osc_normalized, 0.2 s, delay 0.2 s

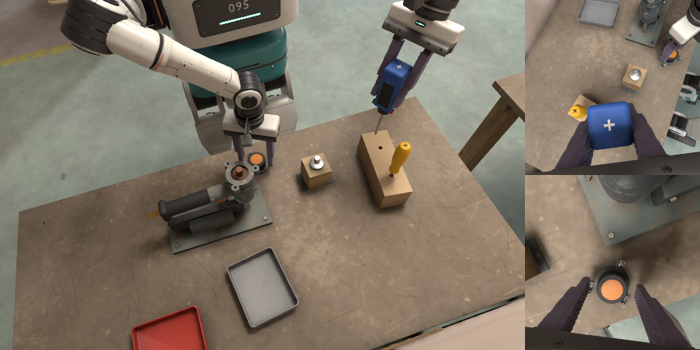R 360 -47 44, 0 0 -100, -50 -87 0, 70. L 455 233 280, 20 -35 -92, -86 -50 0, 42. Camera 884 -142 854, -50 10 -86, 30 95 -6

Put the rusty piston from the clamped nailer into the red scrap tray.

[0.118, -0.011, 0.318, 0.038, 0.059, -0.090, -0.07, 0.000, 0.000, 0.000, 0.000, 0.000, 0.000, 0.50]
